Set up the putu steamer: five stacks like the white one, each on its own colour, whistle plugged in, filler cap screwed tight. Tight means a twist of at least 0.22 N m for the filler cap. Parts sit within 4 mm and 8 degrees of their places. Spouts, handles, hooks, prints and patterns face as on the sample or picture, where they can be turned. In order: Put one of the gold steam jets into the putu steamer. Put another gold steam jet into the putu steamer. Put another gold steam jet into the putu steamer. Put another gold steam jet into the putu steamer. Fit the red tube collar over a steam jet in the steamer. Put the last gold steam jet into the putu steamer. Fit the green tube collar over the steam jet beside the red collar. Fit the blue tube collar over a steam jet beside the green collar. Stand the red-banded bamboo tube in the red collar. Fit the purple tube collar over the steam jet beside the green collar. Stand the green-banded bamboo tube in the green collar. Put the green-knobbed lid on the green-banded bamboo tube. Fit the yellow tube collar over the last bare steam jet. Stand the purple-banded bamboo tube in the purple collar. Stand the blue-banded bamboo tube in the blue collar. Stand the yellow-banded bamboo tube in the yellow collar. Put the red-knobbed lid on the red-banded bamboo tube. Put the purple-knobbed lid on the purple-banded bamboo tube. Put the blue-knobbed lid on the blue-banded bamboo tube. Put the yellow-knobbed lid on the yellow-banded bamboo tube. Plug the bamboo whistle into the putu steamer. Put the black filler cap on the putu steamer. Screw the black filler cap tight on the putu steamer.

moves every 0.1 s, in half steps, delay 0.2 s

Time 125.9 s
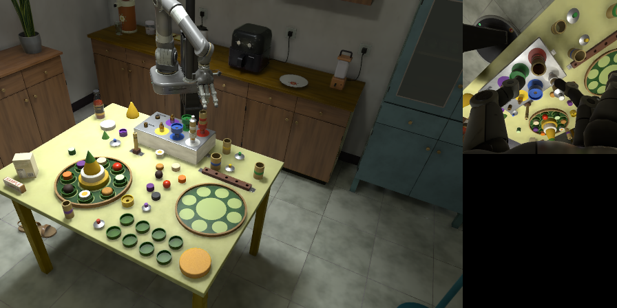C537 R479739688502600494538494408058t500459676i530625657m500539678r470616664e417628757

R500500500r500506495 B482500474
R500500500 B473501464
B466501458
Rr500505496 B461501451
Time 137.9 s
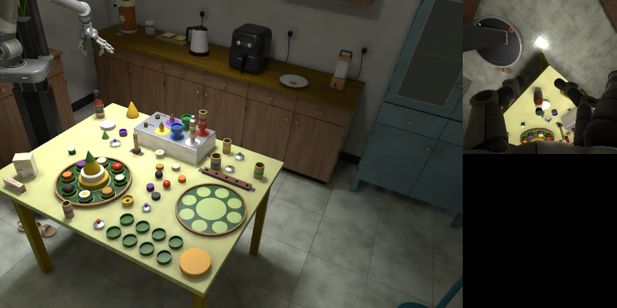C537 R288739817506600501598494521058t500459676i530625657m500539678r470625657e208628769

B510501510
B511501511
B511501511
B510501510
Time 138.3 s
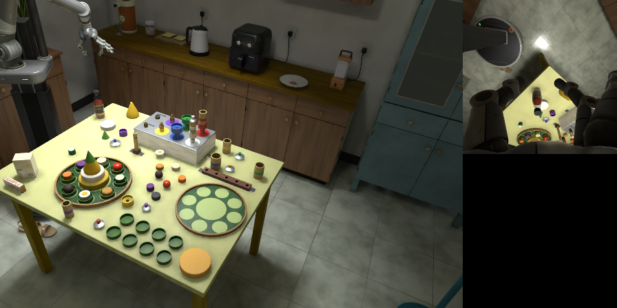C537 R287739817506600501597494525058t500459676i530625657m500539678r470625657e209628765

B510501509
B510501509
B509501509
B509501509
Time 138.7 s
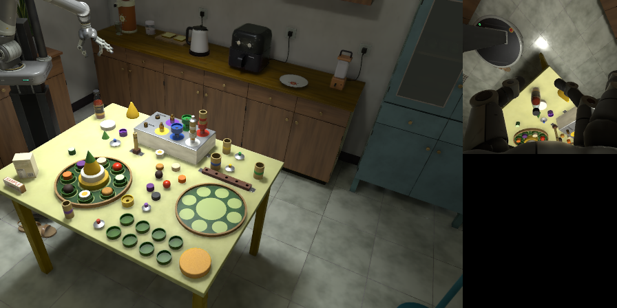C537 R286739817506600501596494529058t500459676i530625657m500539678r470625657e211628762

B509501509
B508501507
B507501507
B507501507
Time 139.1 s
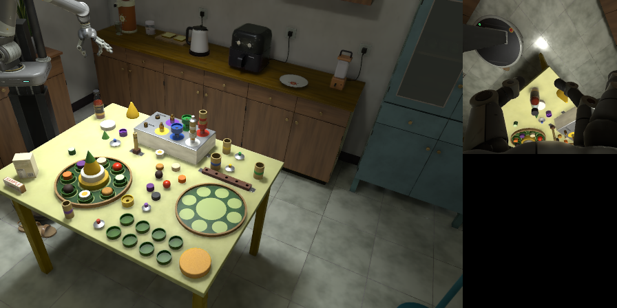C537 R285739817506600501595494532058t500459676i530625657m500539678r470625657e212628759

B506501507
B505501505
B504501505
B504501505
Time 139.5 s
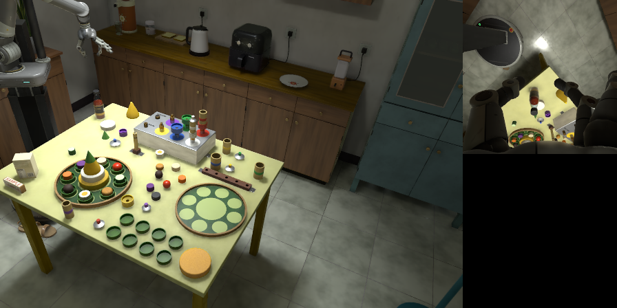C537 R285739816506600502594494534058t500459676i530625657m500539678r470625657e213628757

B503501505
hold
hold
hold
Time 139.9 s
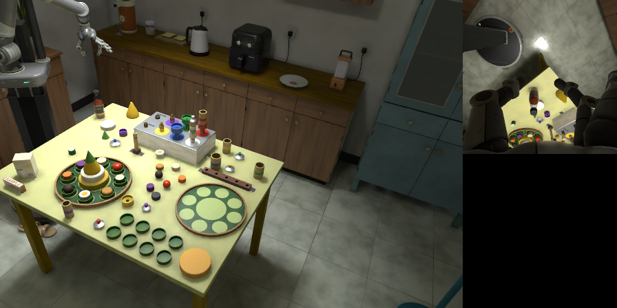C537 R285739816506600502593494535058t500459676i530625657m500539678r470625657e213628756

hold
hold
hold
hold
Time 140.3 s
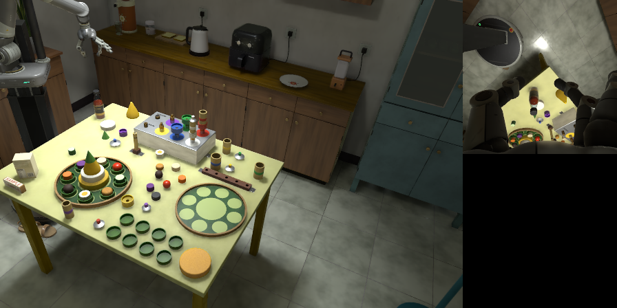C537 R285739816506600502593494535058t500459676i530625657m500539678r470625657e213628756

hold
B500500500
hold
hold
hold
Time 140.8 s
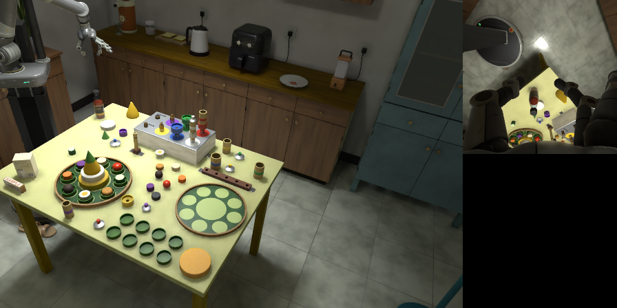C537 R285739816506600502593494535058t500459676i530625657m500539678r470625657e213628756

hold
hold
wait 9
R506504489
R515510476500498500500t500497500m500503500
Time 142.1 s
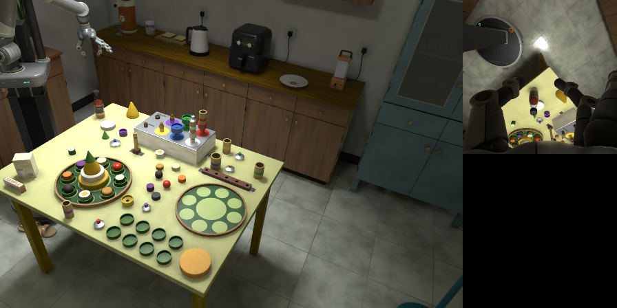C537 R285739816506600502593494535058t500459676i530625657m500539678r470625657e213628756

R525518458500496500500
R537524444500494500500m500502500
R544530432500494500500
R549534423500494500500
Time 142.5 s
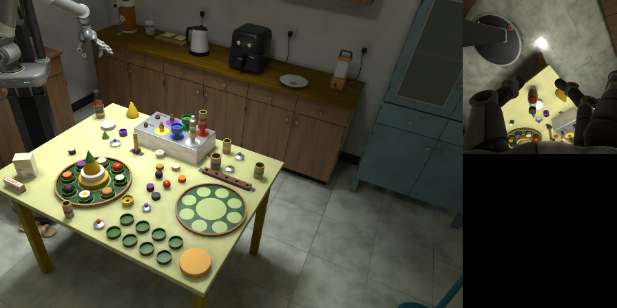C537 R288741811506600502593494537061t500457676i530625657m500541678r470625657e215628754

R549534419500492500500
R551534418500492500500
R552536420499494498500
R550536421499494498500
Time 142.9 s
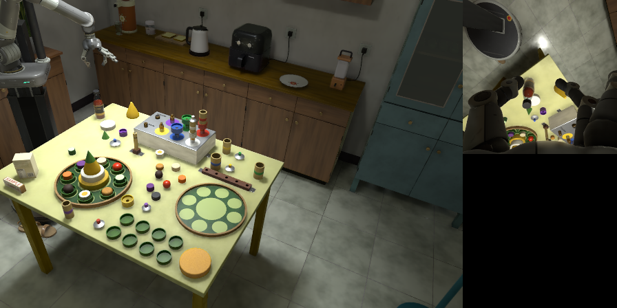C537 R299748795505600502591494542062t500456675i530625657m500542678r470625657e221631748

R550536421500494500500
R550538421500492500500
R550538421499492498500
R550538421499494498500
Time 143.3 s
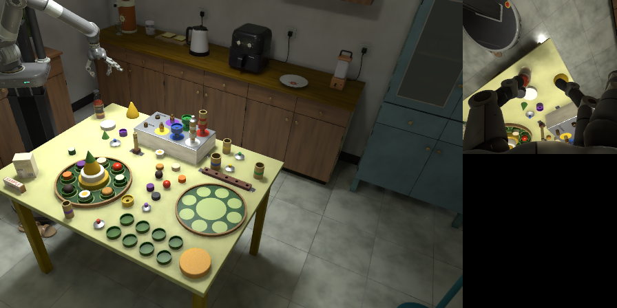C537 R310756777505600503588495546062t500456675i530625657m500542678r470625657e230636740

R548538422499494498500
R550540421499494498500
R550542421499494498500
R549542423499492498500
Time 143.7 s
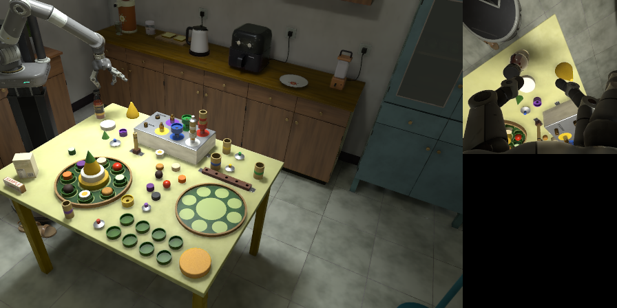C537 R321765759505600503586494551062t500456675i530625657m500542678r470625657e238643732

R549542423499492498500
R549544423502494499500
R548546426500494500500
R547548424499494498500
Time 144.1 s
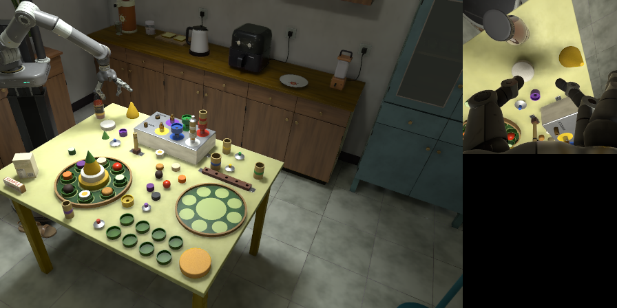C537 R333775742505600503582494556062t500456675i530625657m500542678r470625657e247654723

R546550427499494498500
R544552428499494498500
R545556430499494498500
R542558433499494498500
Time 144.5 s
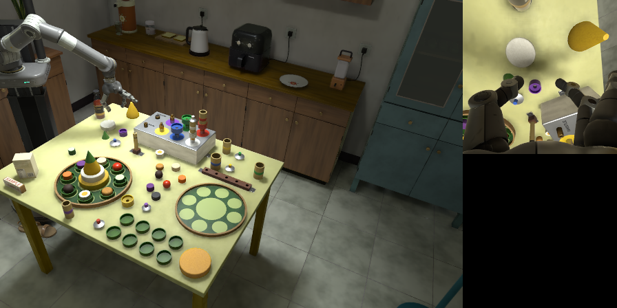C537 R343786725504600504580494560062t500456675i530625657m500542678r470625657e255668715

R537556444499494498500
R527552457499496498500
R517540475
R508528488
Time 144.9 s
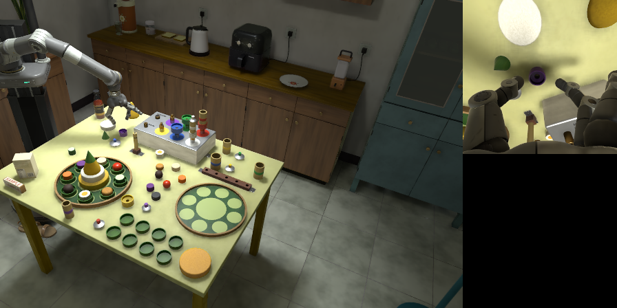C537 R353798710504600504577494564062t500456675i530625657m500542678r470625657e262684711

R503514497
hold
hold
hold
